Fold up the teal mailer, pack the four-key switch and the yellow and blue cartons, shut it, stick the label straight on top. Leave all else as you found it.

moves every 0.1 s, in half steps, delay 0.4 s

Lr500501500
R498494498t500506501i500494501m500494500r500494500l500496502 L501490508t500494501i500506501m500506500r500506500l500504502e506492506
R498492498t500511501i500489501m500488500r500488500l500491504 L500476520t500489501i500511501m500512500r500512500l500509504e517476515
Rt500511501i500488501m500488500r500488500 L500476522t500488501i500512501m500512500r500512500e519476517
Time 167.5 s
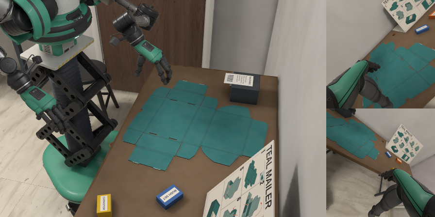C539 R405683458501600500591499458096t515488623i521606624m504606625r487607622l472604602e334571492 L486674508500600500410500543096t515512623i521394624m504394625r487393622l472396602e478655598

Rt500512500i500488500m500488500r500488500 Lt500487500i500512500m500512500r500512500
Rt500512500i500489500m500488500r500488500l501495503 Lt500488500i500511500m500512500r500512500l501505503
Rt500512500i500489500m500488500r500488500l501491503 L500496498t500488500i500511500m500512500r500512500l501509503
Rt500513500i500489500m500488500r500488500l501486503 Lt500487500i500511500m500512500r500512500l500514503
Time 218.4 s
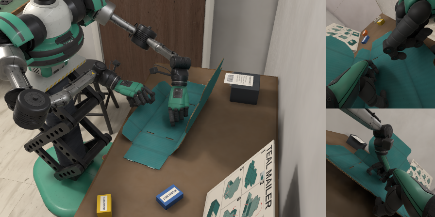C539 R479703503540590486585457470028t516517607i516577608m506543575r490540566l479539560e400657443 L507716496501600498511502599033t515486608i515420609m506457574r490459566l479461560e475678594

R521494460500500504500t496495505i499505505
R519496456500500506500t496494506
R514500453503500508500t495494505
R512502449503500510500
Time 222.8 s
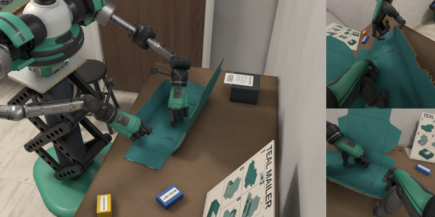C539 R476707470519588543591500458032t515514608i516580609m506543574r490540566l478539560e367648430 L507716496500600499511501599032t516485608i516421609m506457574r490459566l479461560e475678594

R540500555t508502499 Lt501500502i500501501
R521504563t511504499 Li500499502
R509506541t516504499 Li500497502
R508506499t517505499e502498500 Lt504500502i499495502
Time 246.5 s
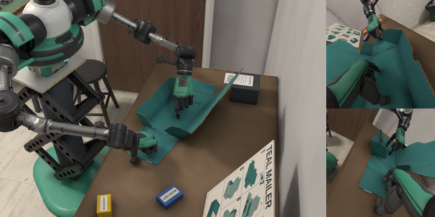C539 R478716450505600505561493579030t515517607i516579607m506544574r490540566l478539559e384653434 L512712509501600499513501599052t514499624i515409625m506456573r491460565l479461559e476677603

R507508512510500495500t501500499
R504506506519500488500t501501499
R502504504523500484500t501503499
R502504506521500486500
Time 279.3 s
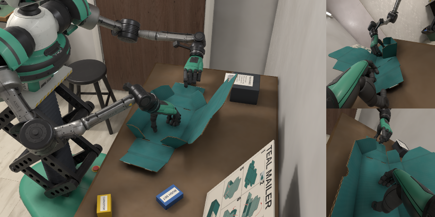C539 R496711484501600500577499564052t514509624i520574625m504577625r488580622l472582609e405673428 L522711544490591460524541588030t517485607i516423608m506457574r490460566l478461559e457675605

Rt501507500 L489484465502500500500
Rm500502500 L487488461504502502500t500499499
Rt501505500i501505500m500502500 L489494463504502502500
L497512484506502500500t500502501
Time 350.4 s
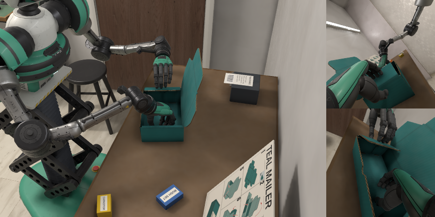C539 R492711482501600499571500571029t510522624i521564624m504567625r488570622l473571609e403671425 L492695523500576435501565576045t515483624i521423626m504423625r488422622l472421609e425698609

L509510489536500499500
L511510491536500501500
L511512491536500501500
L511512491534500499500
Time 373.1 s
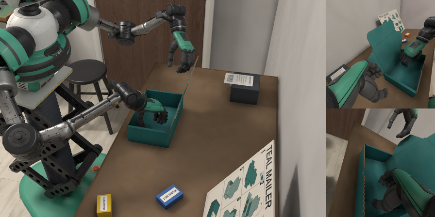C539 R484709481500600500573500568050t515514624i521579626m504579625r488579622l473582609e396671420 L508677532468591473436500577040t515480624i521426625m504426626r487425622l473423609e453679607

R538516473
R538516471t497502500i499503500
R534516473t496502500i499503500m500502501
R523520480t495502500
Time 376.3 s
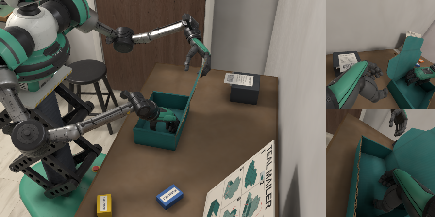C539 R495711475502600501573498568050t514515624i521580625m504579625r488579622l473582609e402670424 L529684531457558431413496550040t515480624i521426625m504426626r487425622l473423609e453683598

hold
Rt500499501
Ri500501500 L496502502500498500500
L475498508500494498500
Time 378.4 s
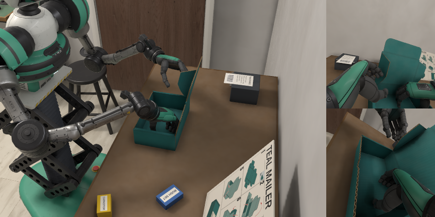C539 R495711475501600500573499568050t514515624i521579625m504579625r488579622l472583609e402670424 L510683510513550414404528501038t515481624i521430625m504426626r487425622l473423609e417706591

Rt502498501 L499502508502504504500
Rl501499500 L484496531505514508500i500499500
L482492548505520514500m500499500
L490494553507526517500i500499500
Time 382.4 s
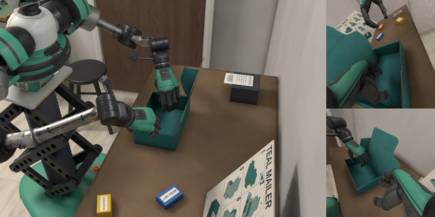C539 R478676443486591540594500534040t515520625i521574625m504574625r488575622l473577609e383658409 L497703500500600500472500596050t515485624i521421625m504421625r487420622l473418609e457680596

L500526502
L500528502
hold
hold
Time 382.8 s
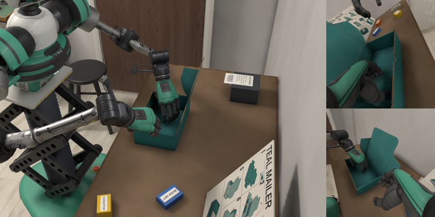C539 R478676443486591540594500534040t515520625i521574625m504574625r488575622l473577609e383658409 L496712500500600499472501596050t515486624i521421625m504421625r487420622l473418609e454682596

Lt500499501
Lm500498501
hold
R506500498 Li499498501
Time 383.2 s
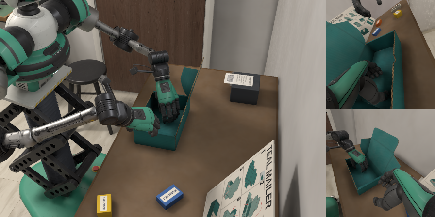C539 R478676443486591540594500534040t515520625i521574625m504574625r488575622l473577609e383658409 L496712499501600499472501596050t515486624i521422625m504422625r487420622l473418609e455682596

R508500497
hold
Li500497500m500498500
Lt501499501
Lm500498500
R512506493508506501500 Lt501499501i500497500
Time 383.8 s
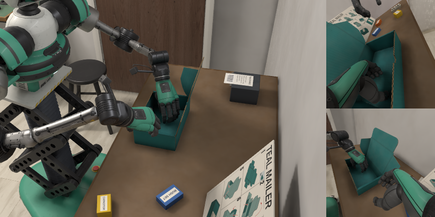C539 R478676443486591540594500534040t515520625i521574625m504574625r488575622l473577609e384658409 L496712499501600499472501596050t514486624i521422626m504421625r487420622l473418609e455682596

R527510482518516505500
R536514473527522506500 Lt501499500i500497500
R538514469531524506500 Li500497500
R536514469531524506500e506510506
R538514471528524504500 Lm500499501
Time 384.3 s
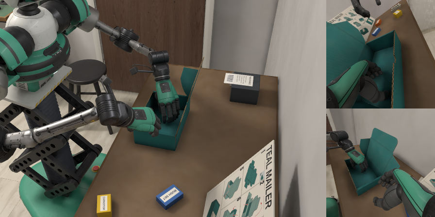C539 R479676442487589544595499530040t515520625i521574625m504574625r488575622l473577609e384659409 L496712500500600500472500596050t515486625i521421625m504420625r487420622l473418609e455682596

R540516473528524504500
R544518475529522506500
R557520482527518508500 Lm500500501
R574522496523512510500 Lt501498500
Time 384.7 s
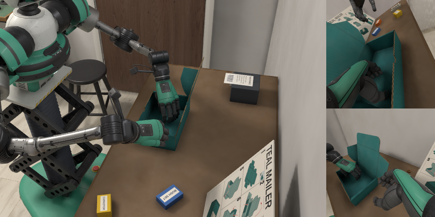C539 R487678437493577564599498513040t515520625i521574625m504574625r488575622l473577609e386662411 L496712500501600500472500596050t515486624i521421625m504420625r487420622l473418609e455682596

R570522521515506509500
R546518547506502506500 Li500498501
R521510544
R508506523 Li500499501
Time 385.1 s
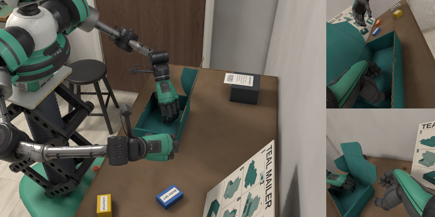C539 R497681433500561579600502499040t515520625i521574625m504574625r488575622l473577609e396664416 L496712499501600500472500596051t515486624i521420625m504420625r487420622l473418609e455682596

Li500499500
hold
hold
Lt501497501i501500500
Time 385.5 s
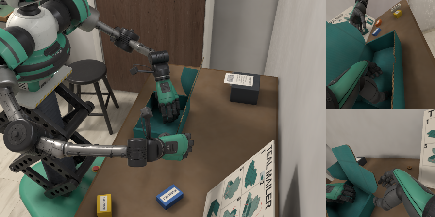C539 R505684440499557582600505498040t515520625i521574625m504574625r488575622l473577609e401665420 L497712499501600499472501596051t515486624i521420626m504420626r487420622l473418609e455682596

R500500500500502498500
R482498503500506496500
R461496509500510494500e431512467 Lm499499500
R449496514499512492500e413510463 Li500501500
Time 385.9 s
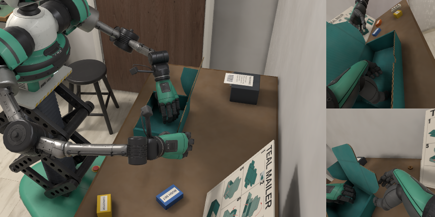C539 R505684441499557582600505498040t515520625i521574625m504574625r488575622l473577609e401666420 L497712499501600499472501596051t515486624i521420626m504421625r487420622l473418609e455682596

R447500518501514490500 Lt501496500
R452504526501516488500 Li499501500
R458508533499518488500i500497500
R465508543499522486500
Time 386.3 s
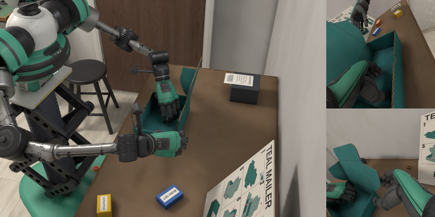C539 R498683442507558581600500491040t515520625i521576625m504574625r488575622l473577609e388668414 L497712499501600500472500596051t515486625i522420626m504420625r487420622l473418609e455682596

R474506548499524484500i501495500
R490502551501522484500 Li500502500
R506498552501522484500
R522492548499520484500i501496500e505536518 Lt501495500
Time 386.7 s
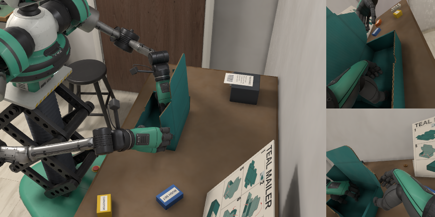C539 R489684449525558578597491476041t515519625i521576625m504574625r488575622l473577609e370667410 L496712499500600500472500596051t515487625i521420625m503421625r487420622l473418609e455682596

R537488541499518484500e519568539
R548492530499518486500 Lm501500501
R554498522499518488500
R556504518499516490500 Lt502495499
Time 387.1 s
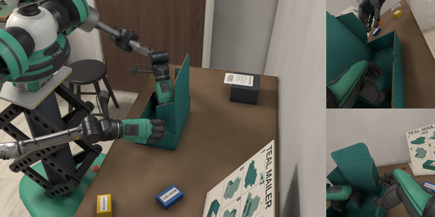C539 R489683459544554572590479461040t515519625i521574626m504574625r488575622l473577609e366668410 L496712499501600500472500596051t515487625i521420625m503420625r487420622l473418609e455682596

R553508514499516490500i500502500 Li499503499
R547514510499512492500
R541516509500510496500i500504500 Lt501494500
R516510501500502502500 L498528504i500500501
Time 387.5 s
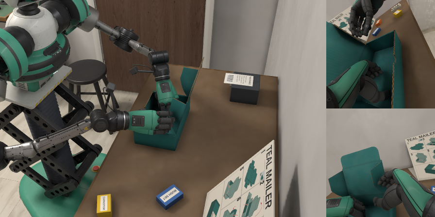C539 R499681464557549566582471451038t515519625i521570625m504574625r488575622l473577609e372683421 L497712499501600500472501596051t515486624i521420625m504420625r487420622l473418609e455682596

R485500489500494506500m500502501 Li501499501
R466494475501484512500r499502500
R461494463501476518500 Li501498500
R470498454502474520500
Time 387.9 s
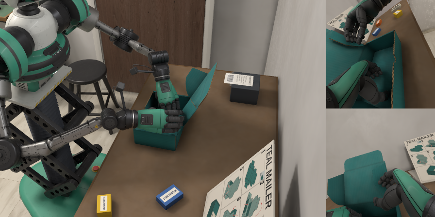C539 R505683465563547562578468446039t515519625i521574625m504573625r488574621l473577609e376690428 L497712500501600499472501596050t515486624i520422625m504420625r487420622l473418609e454682596

R484500447502476520500
R492498454501480516500r500499500 Lm500502500
Lt500494501
hold
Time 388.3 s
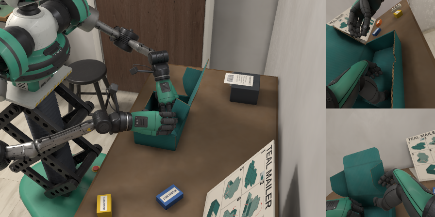C539 R496681460548552571588476458040t515519625i521574625m504575626r487575621l473577609e372672413 L497712500501600499472501596050t515486624i521421625m504420625r487420622l473418609e454682596

Li500498500
hold
R504502498 Lt500495500i499499500m500502500
R504498496
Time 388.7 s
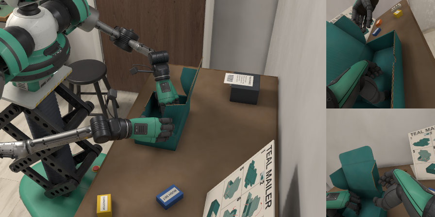C539 R494681454538555575592483466040t515519625i521574625m504575626r487575621l473577609e372665409 L496712500501600500472501596050t515485624i521421625m504420625r487420622l473418609e455682596

R494472476488500503500
R486442455477500508500
R492424454475498510500
R510420471477496512500 Lt501496500i500500501
R532418494481494514500 Lm500502501
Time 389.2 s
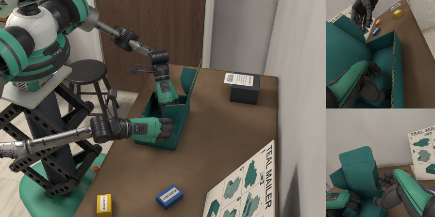C539 R494680454537555574593483466040t515519625i521574625m504575626r487575621l473577609e371663408 L496712500501600500472500596050t515485625i521420625m504420625r487420622l473418609e455682596

R549416514487492515500 Li500501501
R558422526489492513500
R561430531487496509500
R563442539484500503500 Li501500500
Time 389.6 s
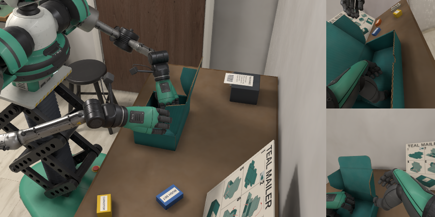C539 R493664446532570564594484471040t515519625i521574625m504575626r487575621l473577609e377656407 L496712500501600500472500596050t515485625i521420625m504421625r487420622l473418609e455682596

R566454549482502495500
R569470557481504489500e565472533 Li501500499m500500499
R569482561483508485500t500503500i500498500m500497500r500498500l500497500 Lt501496499
R556498552485508489500t500506500i500495500m500494500r500495500l500495500
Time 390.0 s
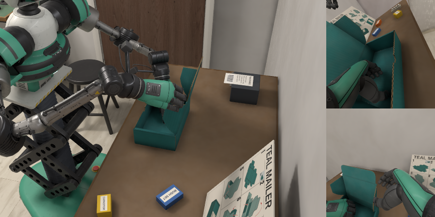C539 R504648451523578558597489476040t515519625i521574625m504575626r487575621l473577609e398650412 L496712500501600499472501596050t515486625i521421626m504422626r487420622l473418609e455682596

R541508541489506493500l500495500 Lm500499500
R524522524494504498500t500505500i500495500m500494500r500495500l500495500
R511532513498502504500t500504500i500495500m500495500r500495500l500495500 Lm500499501
R502542504503500510500t501507498i500497499m500497499 Lt501496501m500499501
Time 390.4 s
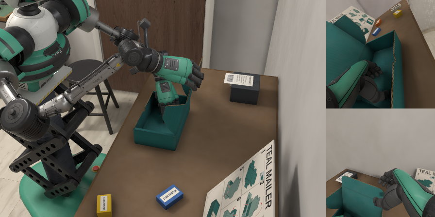C539 R517642463530583547595480475038t515521625i521573625m504573626r487574621l473575609e410646420 L496712500501600500472500596050t515486624i521420625m504422625r487420622l473418609e455682596

R498542500503500510500t500501500i500499500r500499500l500499500 Li500502501
R498530498502500506500t499500500i500499500r500499500 Lm500498501
Rt499498501
R504502500
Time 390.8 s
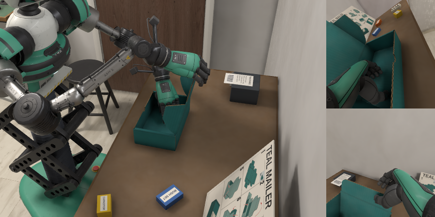C539 R521646468530585543594480474024t515527625i521567625m504566626r487567621l473569609e413647422 L496712500501600499472501596050t515486624i521420625m504422625r487420622l473418609e455682596

R504502500500500502500t500502500i500499500m500499500r500498500l500498500
Rt500506500i500496501m500496501r500496500l500495500
Rr500495500 Li499502500m500498501
Rt500505500i500495500m500496500r500495500l500495500
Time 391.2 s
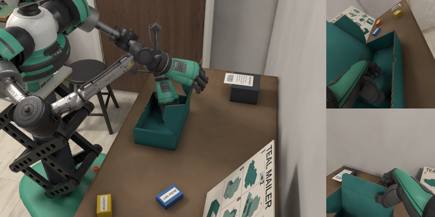C539 R520651468527585544595483473022t515528624i521565625m504566625r487565621l473568609e412648422 L497712500501600499472501596050t515486624i521420626m504421625r487420622l473418609e455682596

Rt500505500i500493500m500494500r500495500l500495500 Lm500497501
Rt500505500i500493500m500494500r500495500l500495500 Lm500497500
Rt500505500i500493500m500495500r500495500l500495500
Rt500505500i500493499m500494500r500495500l500495500
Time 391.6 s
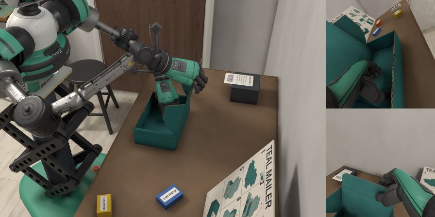C539 R520651468527585544595484473014t515533625i521562626m504562626r487561621l473564609e412648422 L496712500501600499472501596050t515486624i521420626m504421625r487420622l473418609e455682596

Rt500500499i500497499m500494500r500495500l500495500 Li500502499
Rt501507498i499494498m500499499r500494500l500493500
Rt502521491i498488495m500498497
Rt504532485i498482492m501495496
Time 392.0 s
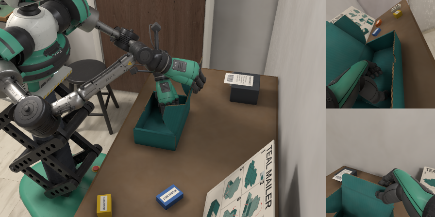C539 R520651468527585544595484473003t515538625i521555627m504556626r487555621l473558609e412648422 L496712500501600499472501596051t515486624i521420626m504420625r487420622l473418609e455682596

Rt504534482i498480490m501493496r501495498 Li500499501m500500501
Ri499479490r502494497l501498499 Lt501497501i500498501
Rt504532483 Lm500501501
hold
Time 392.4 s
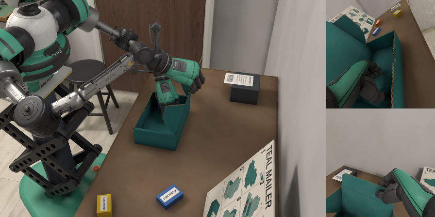C539 R520651468527586544595484473000t515540624i521554626m504553624r487550622l472551609e412648422 L496712500501600500472500596050t515485624i521422625m504419625r487420622l473418609e455682596

Li500497500
Lm500501500
Li501497500
Lt501497500m500502500
hold
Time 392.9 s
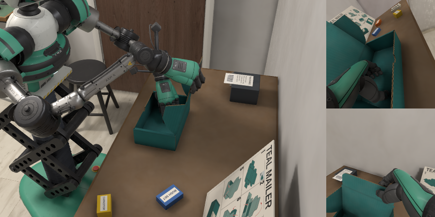C539 R520651468527585545595484474000t515541624i520553626m505552624r488549622l472550609e412648422 L496712500501600500472500596050t515485625i521421625m504419625r487420622l473418609e455682596

hold
R520510494495502484500 Lt501497500
R533520491492502471500
R533528491491500467500 Li499500500m499503500
R529532492491500465500 Li499500500
R526538494489500465500t502531484r500496498e478538496
R522542496489502465500e478542498
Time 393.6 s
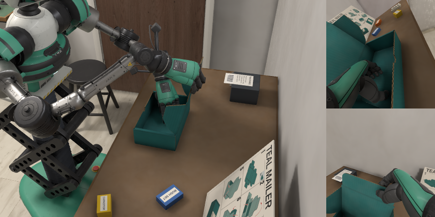C539 R523652467533584542594476474000t516541624i520554626m505552624r488549622l472550609e411651422 L496712500501600500472500596051t515486625i521420625m504420625r487420622l473418609e455682596

R518542499491502463500 Li500501500
R514544499491500463500
R510542501491500465500 Li501501500
R506538504491500465500
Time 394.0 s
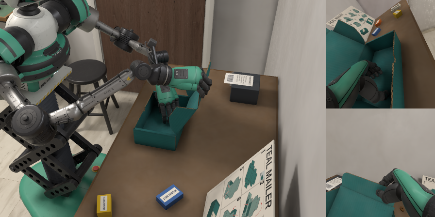C539 R528655466554576537584452477000t516541624i520555626m505552624r487549621l473550609e407658421 L496712500501600500472500596050t514485625i521420625m503421625r487420622l473418609e455682596

R502536506491500465500 Lt502497500m501501501
R500536506491500465500t502530485i499477490r502494497
R502536506493500464500
R502534506494502468500t501523490i499483493m500495498r501496498
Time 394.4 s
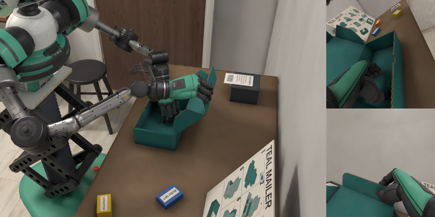C539 R531661465572561532568429481000t516542623i520555626m505552624r487549622l473550609e403671424 L496712499501600500472500596050t515486625i521420625m503421625r487420622l473418609e455682596

R500528506t500509497i498494498m500498499r500499499l500499500
R498522504502500500500t500500499i499501500m500501500r499500500l500501500
R498518500503500508500t501499500i501502500m500501500r500501500l500501500
R496518500503500512500t501498500i500502500m500502500r500501499l500502500 Lm500500501
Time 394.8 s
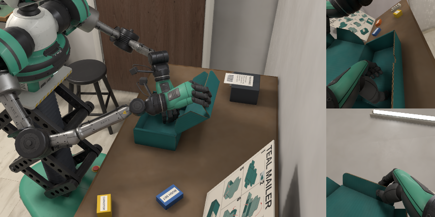C539 R530665465586543528548413487000t516541624i522554626m505552624r488549621l473550609e398688437 L497712499501600500472501596050t515486624i521421625m504422625r487420622l473418609e455682596

R496518500505500514500t500498500i500502500r500501499 Lt501496500i499501501
R496518498505502514500t500495500i500507499m500505499r500503498l500505499
R496516498505502512500t500491500i501512499m500510499r501509499l500513499 Lm500499500
R496518496505500514500t500497500i501502499m500504500r502507499l500507499
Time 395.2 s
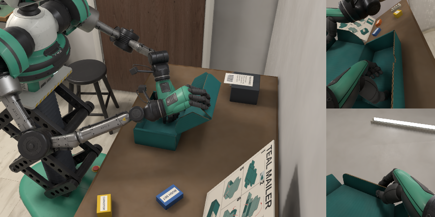C539 R529668465587542528546412488001t515540624i520557627m504555625r486553623l472553610e397688436 L497712500501600499472501596050t515486624i522421625m504421625r487420622l473418609e455682596

R490520499508500521500t500494501i501503500m500507501r502508498l500509499 Li499501500
R484522501508500531500t500491501i500505500m500510500r502509498l501513499
R482526501509502537500t500487500i500511499m500515499r502511498l503516498e500442448 Li500501499
R488526499511502539500i500510499m500513499r501511498l502513498e505440456
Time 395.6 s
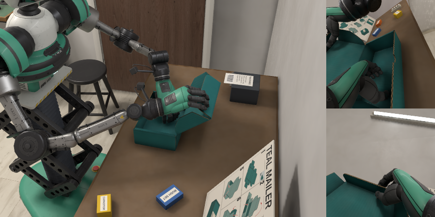C539 R527670465583548529553416486016t515533624i520565626m504564624r486563622l472563609e396685432 L496712500501600499472502596050t515485624i521420626m504421626r487420622l473418609e455682596

R494528496511500539500i500506499l499503501
R496526496509500537500r500501499l498497502 Lm500501500
R490502499i500499500m499497500r500498500
R480474502500502506500i500497500m499494499r500496501l498495501
